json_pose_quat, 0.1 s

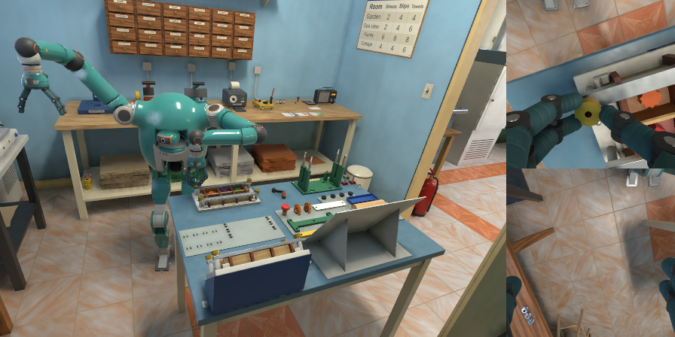R 373 -481 407, 0 0 -100, 0 100 0, 126, tips 0 -75 146, 12 74 147, -12 74 147. L 409 129 84, 0 0 -100, 16 99 0, 14, tips 0 16 145, 12 -15 146, -12 -15 147. Base. Camera 1650 128 805, -87 19 -45, 17 98 9
{"right": {"position": [0.373, -0.481, 0.407], "rotation": [0.000, 0.000, 1.000, 0.000], "gripper": 0.126, "thumb": [0.000, -0.075, 0.146], "index": [0.012, 0.074, 0.147], "middle": [-0.012, 0.074, 0.147]}, "left": {"position": [0.409, 0.129, 0.084], "rotation": [0.001, 0.082, 0.997, -0.001], "gripper": 0.014, "thumb": [0.000, 0.016, 0.145], "index": [0.012, -0.015, 0.146], "middle": [-0.012, -0.015, 0.147]}, "base": [0.000, 0.000, 0.000]}

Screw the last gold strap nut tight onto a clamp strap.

{"right": {"position": [0.373, -0.481, 0.408]}, "left": {"position": [0.409, 0.129, 0.080], "gripper": 0.000, "thumb": [0.000, -0.002, 0.137], "index": [0.012, 0.000, 0.141], "middle": [-0.012, 0.002, 0.140]}}
